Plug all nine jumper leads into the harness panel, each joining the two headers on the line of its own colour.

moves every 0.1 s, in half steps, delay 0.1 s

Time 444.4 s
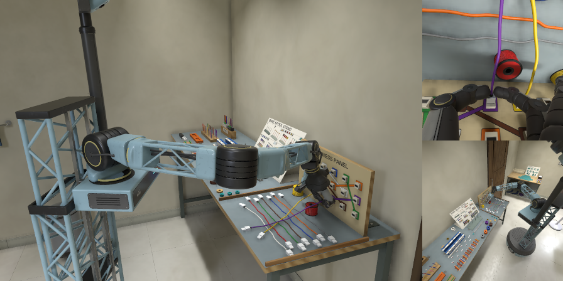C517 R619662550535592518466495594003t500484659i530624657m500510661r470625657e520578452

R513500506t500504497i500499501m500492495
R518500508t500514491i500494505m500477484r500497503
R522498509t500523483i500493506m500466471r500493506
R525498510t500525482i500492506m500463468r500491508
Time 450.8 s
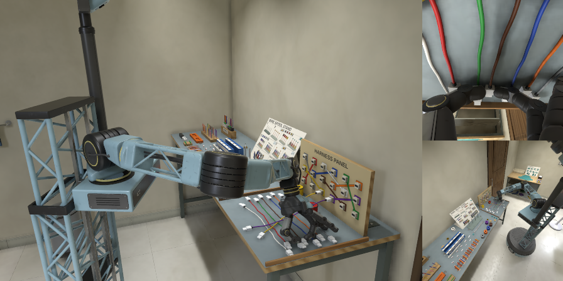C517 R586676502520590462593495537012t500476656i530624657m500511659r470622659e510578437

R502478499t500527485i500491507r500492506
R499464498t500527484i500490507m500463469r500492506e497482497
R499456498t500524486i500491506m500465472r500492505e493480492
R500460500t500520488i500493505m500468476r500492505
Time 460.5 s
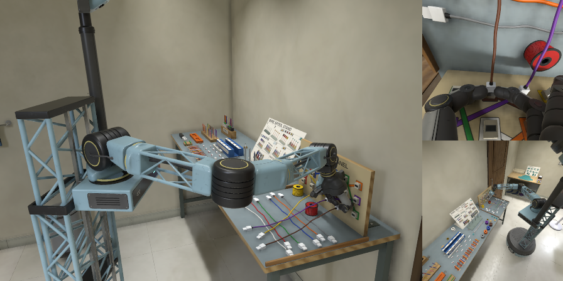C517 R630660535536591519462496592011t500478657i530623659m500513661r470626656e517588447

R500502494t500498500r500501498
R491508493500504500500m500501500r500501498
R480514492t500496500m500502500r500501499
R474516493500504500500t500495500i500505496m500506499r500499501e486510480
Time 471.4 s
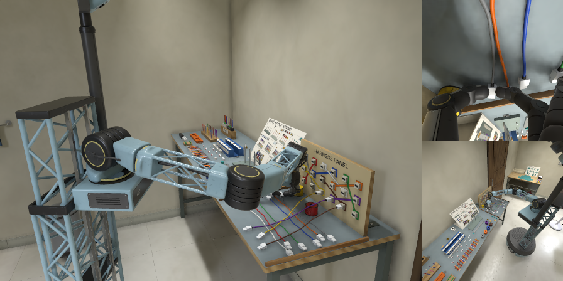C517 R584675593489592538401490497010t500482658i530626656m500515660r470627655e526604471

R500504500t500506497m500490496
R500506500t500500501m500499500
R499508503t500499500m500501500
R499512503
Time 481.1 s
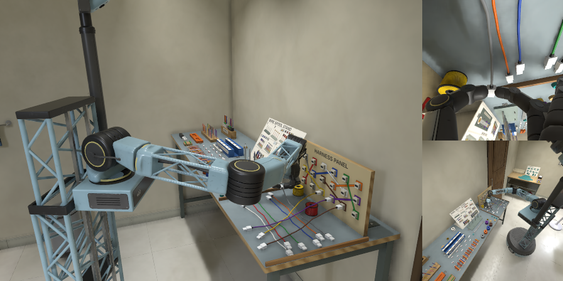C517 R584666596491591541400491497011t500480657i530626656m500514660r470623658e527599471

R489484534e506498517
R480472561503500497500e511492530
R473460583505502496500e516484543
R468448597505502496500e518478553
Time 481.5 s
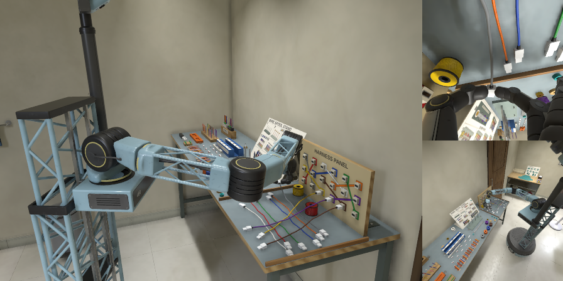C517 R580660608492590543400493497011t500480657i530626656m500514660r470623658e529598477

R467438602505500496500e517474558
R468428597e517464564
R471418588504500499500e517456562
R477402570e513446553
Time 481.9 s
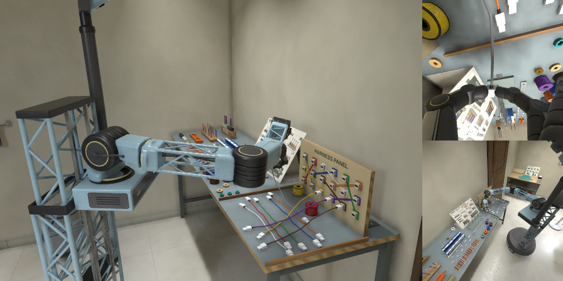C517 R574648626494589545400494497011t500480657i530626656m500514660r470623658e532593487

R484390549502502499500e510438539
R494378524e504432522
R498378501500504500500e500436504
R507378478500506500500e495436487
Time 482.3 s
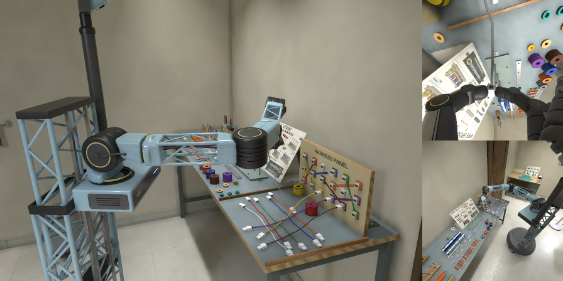C517 R572621634495589545400495499011t500480657i530626656m500514660r470623658e534576496

R513386459501510502500e490436474
R521400437501514502500e487448454
R528410419500516500500e482450440
R528424404500518500500e481460430
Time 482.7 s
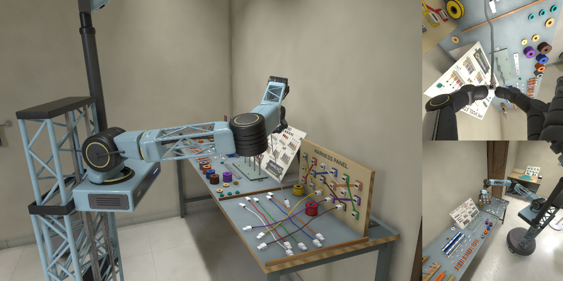C517 R575601625499589546400495507011t500480657i530626656m500514660r470624658e533567490

R526434399500520500500e476468424
R509438397500524500500e467462412
R483446396500530500500e458456403
R450454405500536500500e449452397
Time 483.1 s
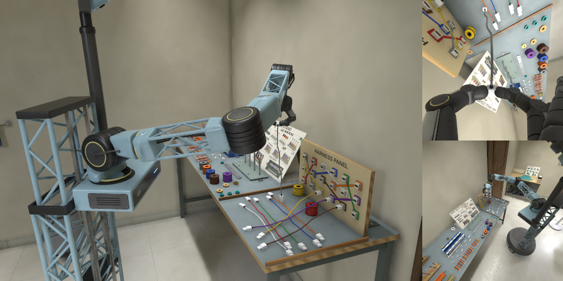C517 R578586601508589546404495527011t500480657i530626656m500514660r470624658e525556468

R424464415499538503500e442448400
R408472425499538503500e439448410
R403476429499538503500e432444414
R401478430499538503500e428442422
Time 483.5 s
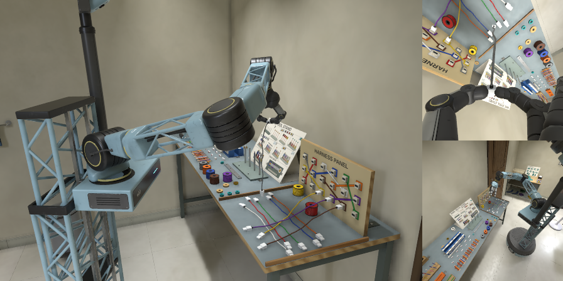C517 R563580586519589542414495550011t500480657i530626656m500514660r470624658e515548452

R401478430499540503500e427444429
R406484430499542503500
R415492431499544503500
R428504433499548503500e425440458
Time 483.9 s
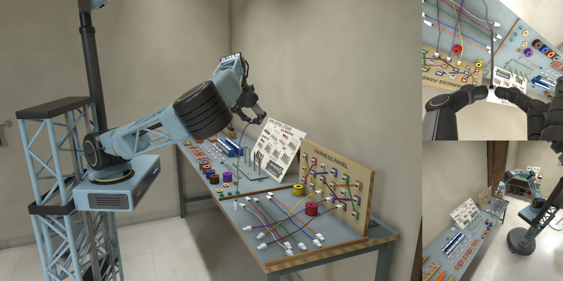C517 R541576568533589533436495577011t500480657i530626656m500514660r470624658e494532433

R445520437499552503500e433446469
R463548447499548503500e453460481
R484570463499540503500e479476495
R529574491501522502500
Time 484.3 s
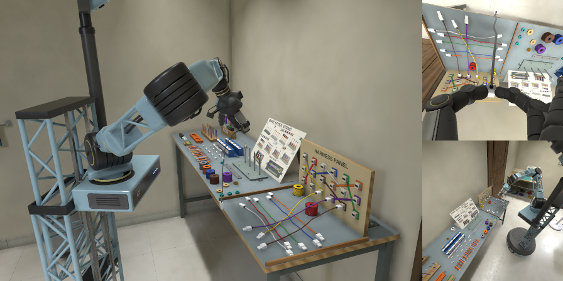C517 R533583558541589521463495593011t500480657i530626656m500514660r470624658e484524429

R573566518
R602548535498500501500e564526547
R613530541e569528553
R617522544e566528557
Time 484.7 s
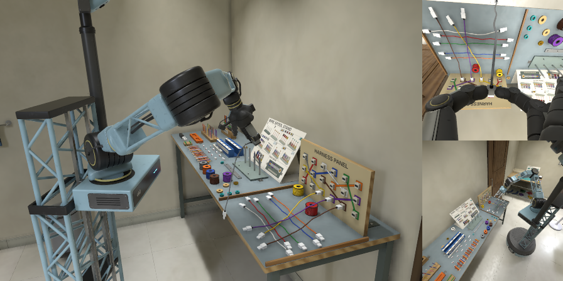C517 R551596562542589518469495595011t500480657i530626656m500514660r470624658e495528437

R619526544e563532555
R613538541e561538554
R609550541e558544553
R599564538e556550552
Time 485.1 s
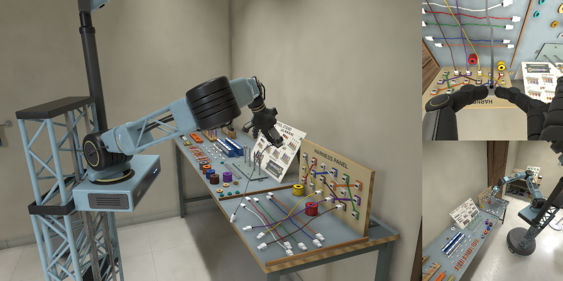C517 R575604571541589518469495595011t500480657i530626656m500514660r470624658e508535449

R592576536e552556549
R582588531500498500500e548564544
R572596529501496502500e545570541
R562602524499496503500e539570537
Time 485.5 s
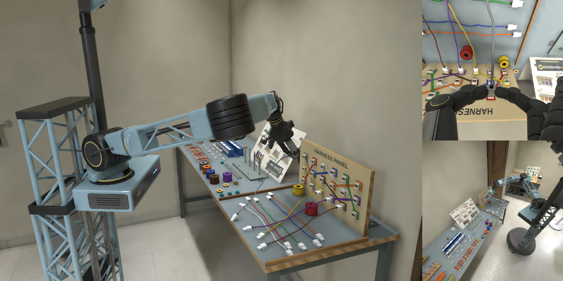C517 R592622577540590518469495595011t500480657i530626656m500514660r470624658e519548459

R553606521499494503500e535570536
R545606517499494503500e529568532
R539602513499496503500e523564528
R534594511e520562527
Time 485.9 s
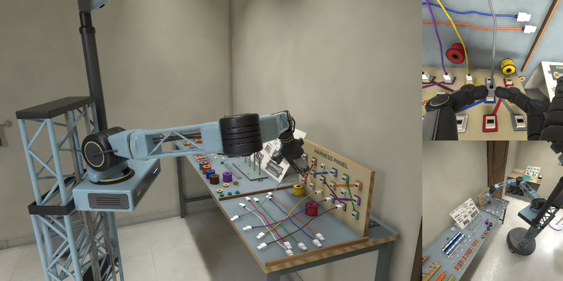C517 R602644581536591518466495594011t500480657i530626656m500514660r470624658e525562467

R528586511500498500500e517558523
R520564508
R512542504
R505520502
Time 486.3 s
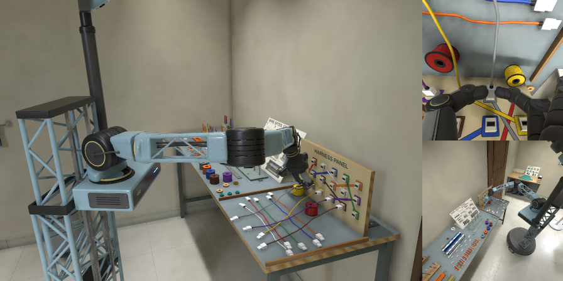C517 R607658582536592518465495594011t500480657i530626656m500514660r470624658e528571470

R501508502
R500502500
hold
hold
hold
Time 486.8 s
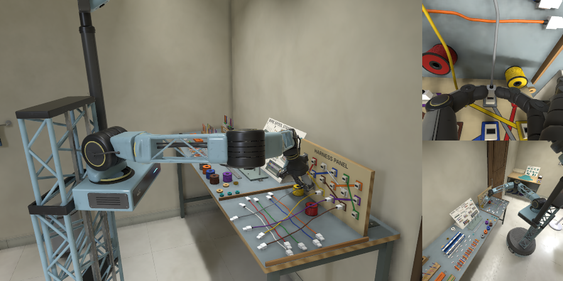C517 R607660583536591518465495594011t500480657i530626656m500514660r470624658e528572471

R504498500498502501500
R510498503
R512500504498502501500
R511502502
R510502503
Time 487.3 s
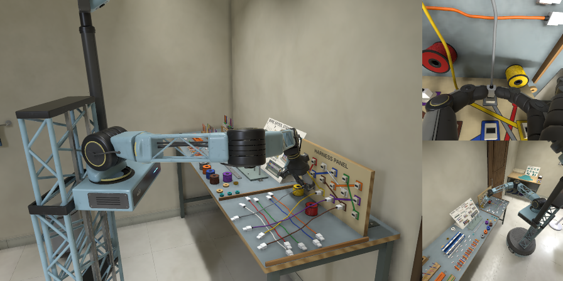C517 R609660583536592517466496594011t500480657i530626656m500514660r470624658e529571473

R508504504
R508502504
R510502503500498500500
R511500502500496500500e500512500
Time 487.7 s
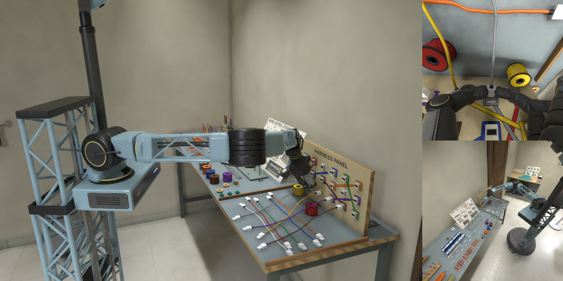C517 R611660584536592517466496594011t500480657i530626656m500514660r470624658e529572475

R513500501500496500500
R518500502
R519500506
R514502503
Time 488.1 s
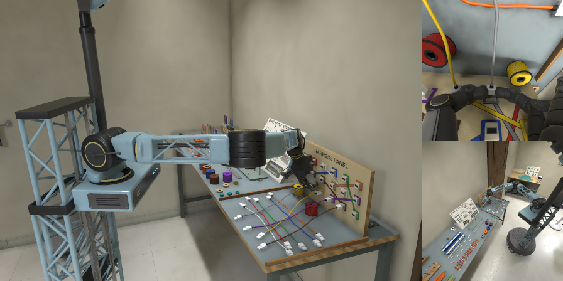C517 R612660584535592518464496593011t500480657i530626656m500514660r470624658e530573475

hold
hold
Rr500504496
Rr500506494
Rt500509496m500485492r500504496
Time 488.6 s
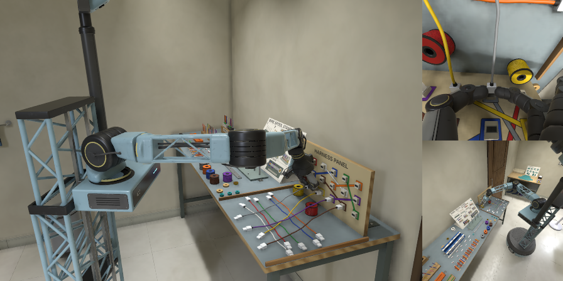C517 R613660585535592518464496593011t500480657i530626656m500514660r470625657e530573476

R506502500t500503499m500495498r500501500
R506500498t500499500m500500501r500498502
Rm500501500r500498502
R499504496t500498500
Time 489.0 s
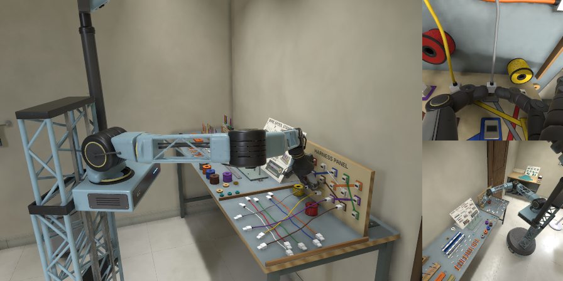C517 R614660585535592518464496593012t500480657i530626656m500514660r470626656e530573476

R487508494t500498500m500501500
R478512491500502500500t500496500m500503500
R473512491500504500500t500495500m500504500e496506484
R474510493m500504499e497508486
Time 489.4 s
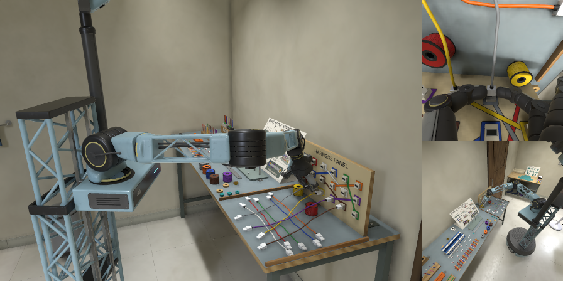C517 R611661584536592517465496594018t500476657i530626656m500518660r470625657e529573473

R483506495t500499500e496500489
Rt500502500i500499501m500502500
Rt500502501
hold
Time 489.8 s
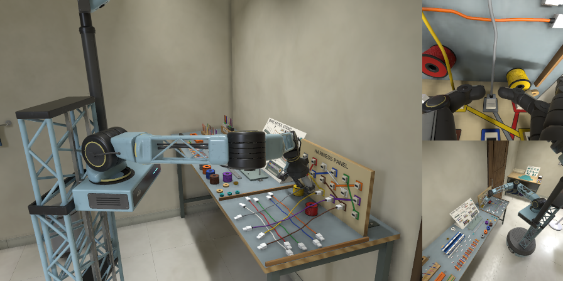C517 R608662583536592517466496594022t500475657i530626656m500521660r470625657e529573472

Rt500502501m500499501
R498500501t500505500m500495500
Rt500505500m500495500
Rt500504500m500495500
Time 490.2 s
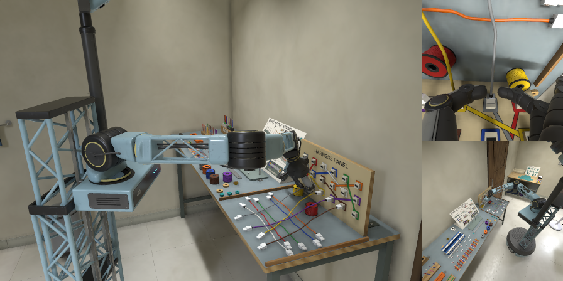C517 R608662583536592517466496594017t500478658i530625657m500518660r470625657e529573472

Rt500504500m500495500
R502500499m500495500
Rt500504500m500495500
R503500501t500504500m500495500
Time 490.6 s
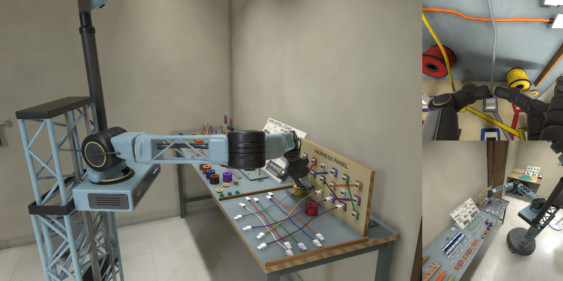C517 R608662583536592517466496594006t500483658i530625657m500512660r470625657e529573472

R505500502t500504500m500495500
R510500505t500505500m500495500
R515498505t500502500m500499500
R519498506t500509494i500496503m500484490r500498502
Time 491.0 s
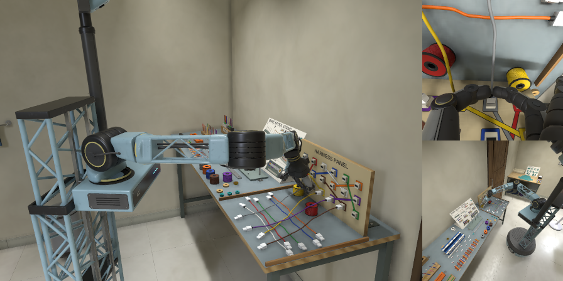C517 R609662583535592517466496594001t500485659i530625657m500510661r470625657e529573473

R522498509t500519487i500493506m500470477r500495505
R525498510t500525481i500493506m500462466r500491507
R525498510500500500500t500524483i500492506m500463468r500491507
R524494508i500492506m500464469r500492506
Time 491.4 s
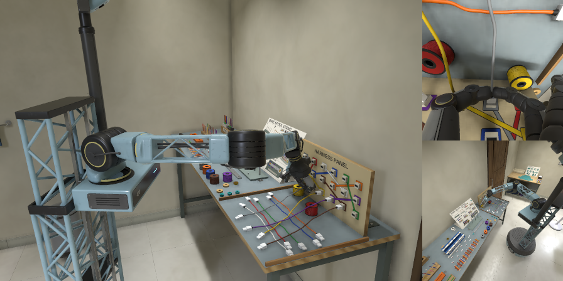C517 R610663584535592517466496594000t500487656i530618662m500508658r470617663e529573475

R527494509i500492506m500464470r500492505
Ri500492505r500492505
Ri500492505r500492505
Ri500492505r500492505
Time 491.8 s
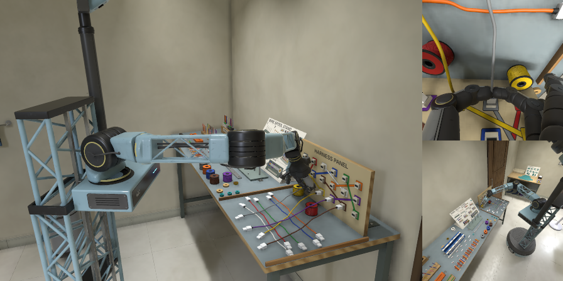C517 R610663584536592517467496594000t500488655i530607670m500508658r470607670e529573475

Ri500492505r500492505
R524494508t500522485i500493503m500464471r500494503
R517496505t500515491i500502498m500474481r500503498e502508506
R507498502t500500498i500515491m500496495r500516490e499506498
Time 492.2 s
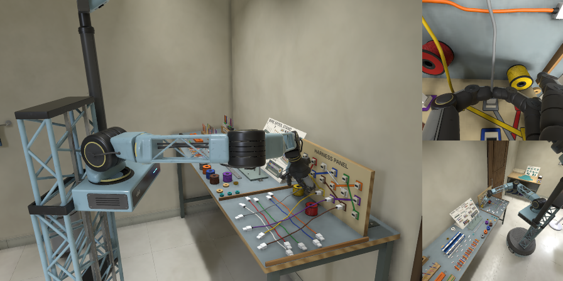C517 R610663584536592517467496594000t500487655i530599675m500508658r470600674e529573475

R503498501t500489503i500517489m500513502e500504500
R497494499t500487503i500516489m500516502r500516489
R492480496t500487503i500513490m500516502r500511491
R484466491499502503500t500493501m500507501r500508493
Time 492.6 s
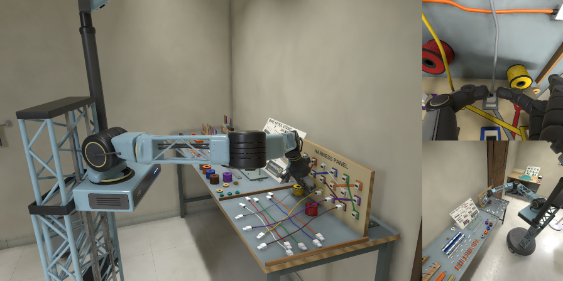C517 R610662584536592517466496594019t500478658i530618662m500520660r470618662e529574474

R472454476501520502500t500498500m500501500e490466480
R461454457501540502500t500501500m500498500e488466473
R456470439501556502500e486480467
R454488434501566502500e488486474
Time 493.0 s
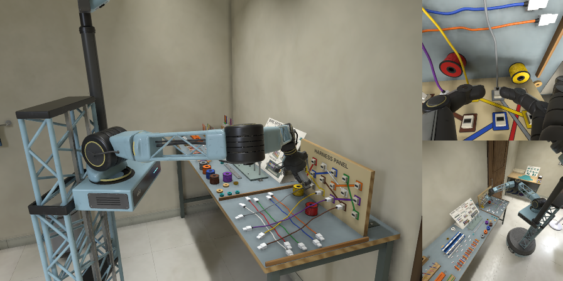C517 R604653577538592510485495599026t500474658i530624657m500523660r470624657e527567469

R452502428499574503500e491488482
R451500424499576503500e493484486
R449502421501580504500e490482485
R448502417501584504500e489486483
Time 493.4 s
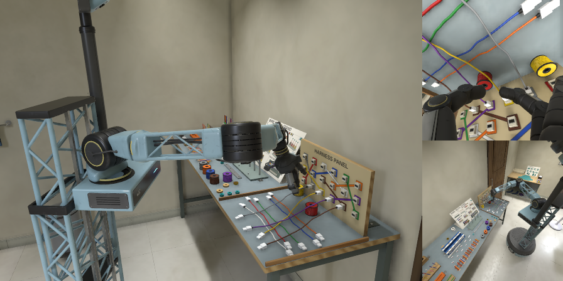C517 R592652559537592489544493589024t500475658i530624657m500523660r470624657e524563462

R445502416499586503500e491494482
R445500414499586503500e489496476
R445502414501586502500e487504471
R445504414501586502500e482504464
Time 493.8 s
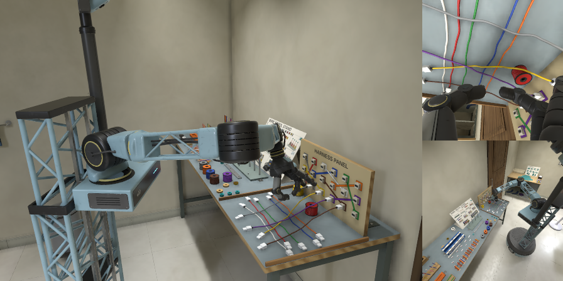C517 R582653543525593472584493553024t500475658i530624657m500523660r470624657e522562458

R444506412501586502500e482510462
R444508412501586502500e477512455
R445512414501586502500e472516448
R445518414501586502500e468506448
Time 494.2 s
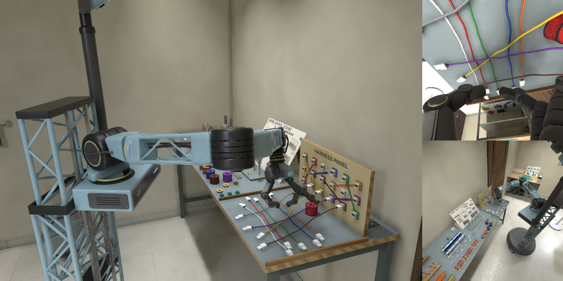C517 R568654523503593464599492486024t500475658i530625657m500523660r470624657e515565446

R445526414501586502500
R445534414501586502500
R446540418501582502500e452524433
R451540426501572502500e450530435
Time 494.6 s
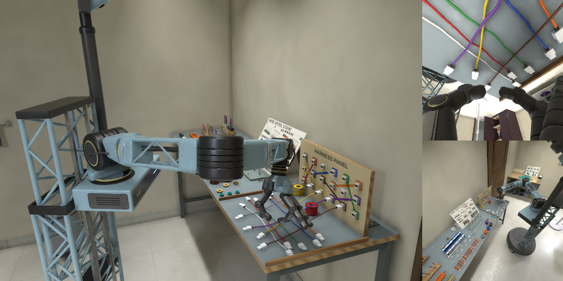C517 R556661505482594470572492432024t500475658i530625657m500523660r470624657e506567433

R461534440500558500500e453530443
R474522458500542500500
R485512476500524500500
R494506489498510501500
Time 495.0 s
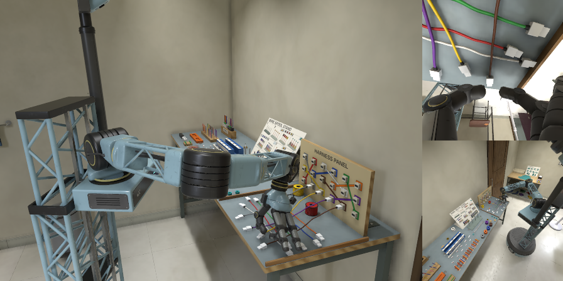C517 R550666496474594477547492412024t500475658i530625657m500523660r470624657e499571424

hold
hold
R494514500501506502500
R487530499501512502500e495520493
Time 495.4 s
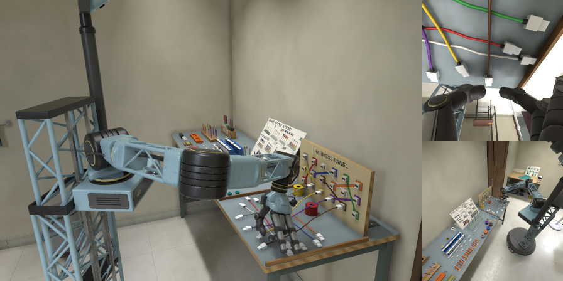C517 R549667495472594478544492411024t500475658i530625657m500523660r470624657e498571423

R484542497500512500500e491530488
R489544498e495528493
R491536499502504499500e496522495
R496526500e496516495
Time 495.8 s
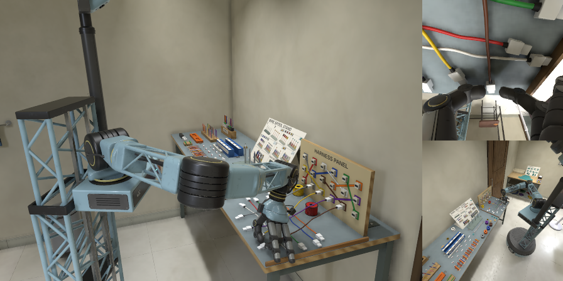C517 R546675495471594479539492408024t500475658i530625657m500523660r470624657e498576422

R497512499500500500500e500506500
Re503504503
hold
hold
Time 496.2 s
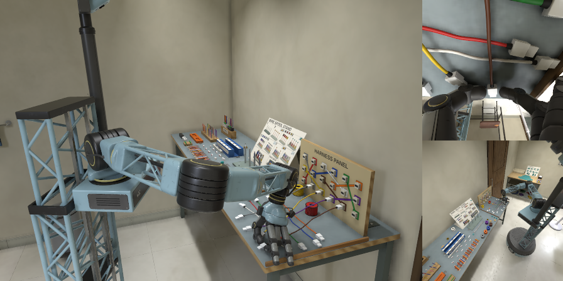C517 R546677495471594481539493408023t500476656i530625657m500523660r470624657e497578422

R501510497m500498500
R502512499t500502502m500495500
hold
Rt500502502m500495500
